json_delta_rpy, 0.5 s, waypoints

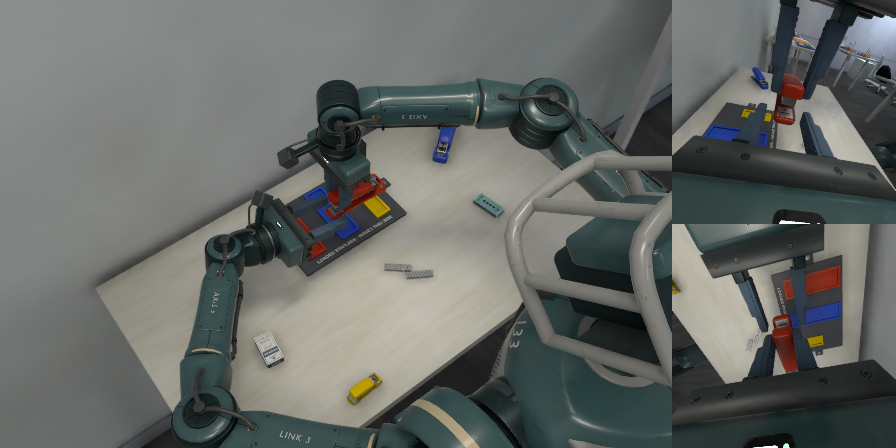R 531 35 179, 1 0 -100, 100 -1 1, 26. L 532 52 138, -3 -98 -18, -100 3 0, 48. Base. Camera -68 467 1124, 47 -34 -81, -59 -81 -1

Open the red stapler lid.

{"right": {"position": {"x": -0.2, "y": 0.1, "z": 0.5}, "rotation": {"roll": -0.1, "pitch": 0.0, "yaw": 0.0}, "grip": 0.20}, "left": {"position": {"x": -0.5, "y": -10.4, "z": -2.3}, "rotation": {"roll": 0.0, "pitch": -0.1, "yaw": 0.0}, "grip": 0.39}, "base": {"forward": 0.2, "left": 0.0, "turn_left": 0.0}}
